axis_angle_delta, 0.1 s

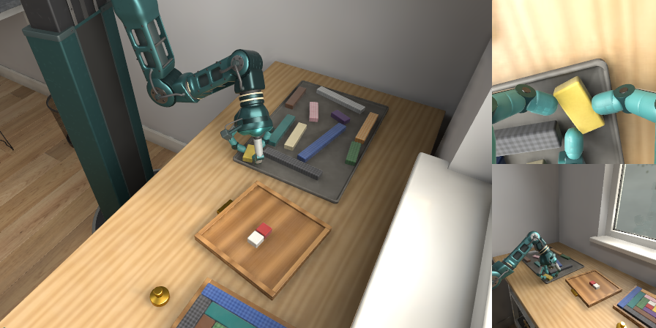R 415 -72 773, 1 0 -100, -54 84 -1, 36, tips 0 -26 137, 24 14 137, -22 13 137. Base. Camera 634 -785 1473, -23 67 -70, 95 32 0

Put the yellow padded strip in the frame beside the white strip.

position: 0.0 0.0 0.0; gripper: 2.1; thumb: 0.0 0.1 -0.2; index: -0.4 -0.2 -0.3; middle: 0.4 -0.2 -0.3
base: 0.0 0.0 0.0
